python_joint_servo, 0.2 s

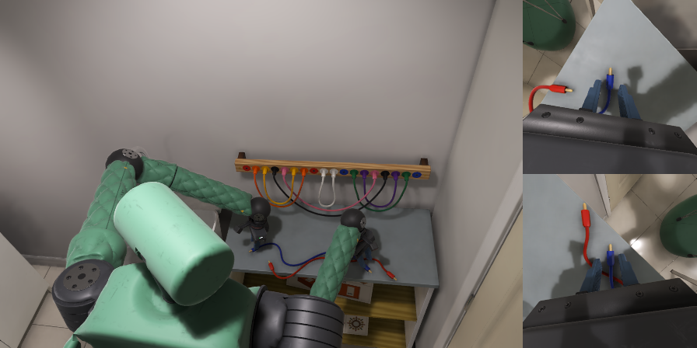R joints 10 -8 14 98 -30 -110 99, 647 -360 52, -17 -28 -94, -86 51 0, 31. L joints 78 24 -122 95 -103 66 16, 664 76 52, -9 17 -98, 88 48 0, 31. Torso joints 927. Camera -262 -316 1534, 64 22 -73, 21 -97 -11
right.servo_j([0.175, -0.139, 0.245, 1.713, -0.524, -1.911, 1.735])
right.gripper.move(0.031)
left.servo_j([1.366, 0.415, -2.124, 1.653, -1.801, 1.151, 0.285])
left.gripper.move(0.031)
torso.move(0.927)

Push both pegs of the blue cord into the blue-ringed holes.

right.servo_j([0.170, -0.143, 0.260, 1.691, -0.506, -1.876, 1.741])
left.servo_j([1.345, 0.411, -2.125, 1.630, -1.814, 1.132, 0.277])
